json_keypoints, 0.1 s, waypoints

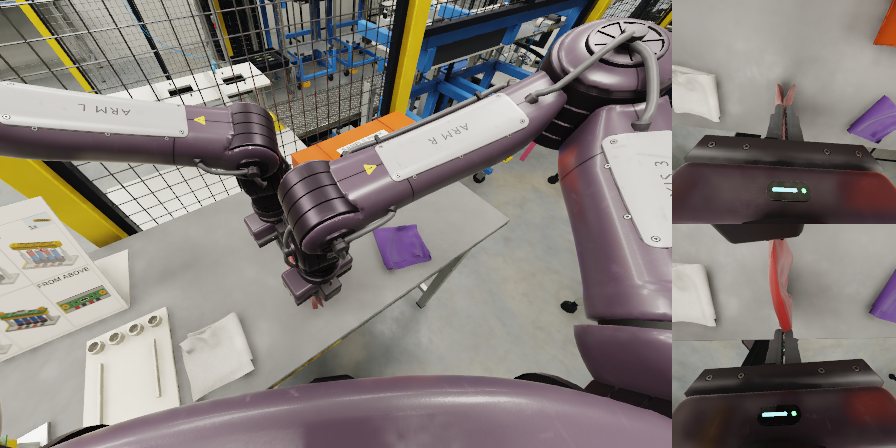R 327 9 151, 9 5 -99, 52 -86 0, 2. L 433 72 151, -5 -3 -100, 51 -86 0, 4. Base. Head -6 53. Camera 130 -7 626, 60 -6 -80, -10 -100 0
{"right": {"points": [317.2, 2.8, 270.8, 321.7, 18.9, 151.5, 333.2, -0.3, 151.4]}, "left": {"points": [438.4, 75.7, 270.7, 438.6, 62.0, 150.9, 426.5, 82.3, 150.9]}, "base": [0.0, 0.0, 0.000], "head": [-0.099, 0.919]}

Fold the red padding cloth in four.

{"right": {"points": [322.0, 2.0, 271.4, 326.8, 17.2, 152.0, 337.8, 0.5, 152.0]}, "left": {"points": [438.8, 78.5, 271.1, 438.4, 66.3, 151.3, 427.4, 83.0, 151.3]}, "head": [-0.090, 0.918]}
